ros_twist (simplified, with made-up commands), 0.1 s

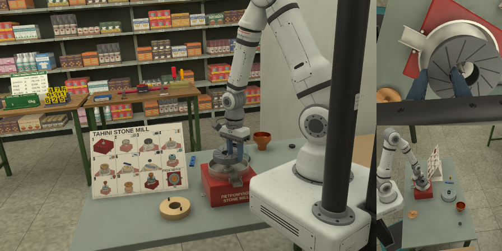R 384 64 173, 0 0 -100, 98 17 0, 37. Base. Camera -403 692 648, 83 -46 -32, -50 -86 -8

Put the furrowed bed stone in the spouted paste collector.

twist: {linear: {x: -0.004, y: 0.002, z: -0.083}, angular: {x: 0.00, y: 0.00, z: 0.00}}
gripper: {position: 0.001}
cmd_vel: {linear: {x: 0.000, y: 0.000}, angular: {z: 0.00}}
